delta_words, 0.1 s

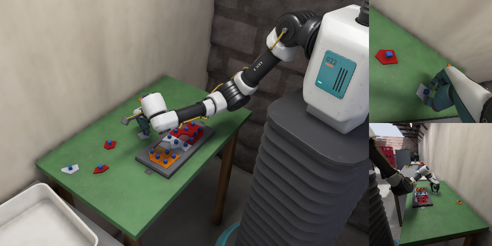R -126 839 956, 12 99 8, -55 -1 84, 11, tips 15 28 124, 15 65 126, 7 44 74, -10 40 66, -21 39 59. Base. Camera 1726, 2 64 77, 100 -3 0

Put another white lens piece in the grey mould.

R down 4 near 1 tipaway 0 close 7t500504500i501494500m500500500r500500499l501499499 B500500500
